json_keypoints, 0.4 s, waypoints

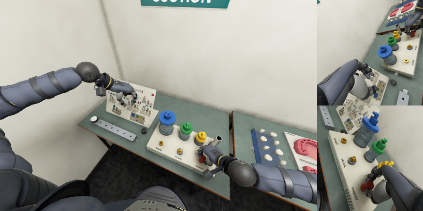R 344 -183 877, 0 0 -100, 93 37 0, 18, tips 14 32 123, 27 63 124, 10 67 125, -10 41 59, -21 41 54. L 479 240 1082, 0 0 -100, -64 76 0, 26, tips 15 -26 124, 24 -67 125, 6 -67 126, -10 -40 66, -21 -39 60. Base. Camera 128 14 1473, 67 13 -73, 19 -98 0
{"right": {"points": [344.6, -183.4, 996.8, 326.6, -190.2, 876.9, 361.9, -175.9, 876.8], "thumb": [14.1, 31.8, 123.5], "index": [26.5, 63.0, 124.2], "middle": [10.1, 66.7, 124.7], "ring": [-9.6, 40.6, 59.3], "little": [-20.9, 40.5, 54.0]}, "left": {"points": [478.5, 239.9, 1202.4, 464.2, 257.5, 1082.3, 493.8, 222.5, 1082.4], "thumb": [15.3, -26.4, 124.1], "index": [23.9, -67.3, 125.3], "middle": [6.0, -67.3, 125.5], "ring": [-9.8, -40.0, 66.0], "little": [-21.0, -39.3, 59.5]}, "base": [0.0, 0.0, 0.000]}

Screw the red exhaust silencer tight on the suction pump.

{"right": {"points": [346.9, -181.8, 996.8, 335.0, -177.5, 876.9, 357.4, -186.0, 876.7], "thumb": [18.1, 54.7, 114.5], "index": [21.5, 53.3, 121.3], "middle": [5.8, 52.6, 118.9], "ring": [-9.6, 41.6, 56.3], "little": [-21.2, 41.4, 51.3]}, "left": {"points": [479.2, 240.6, 1201.6, 464.7, 258.3, 1081.6, 494.4, 223.1, 1081.6], "thumb": [15.3, -25.8, 124.6], "index": [23.8, -66.9, 125.3], "middle": [5.9, -67.3, 125.5], "ring": [-9.9, -40.0, 65.9], "little": [-21.5, -39.3, 59.0]}, "base": [-0.1, 0.0, 0.000]}
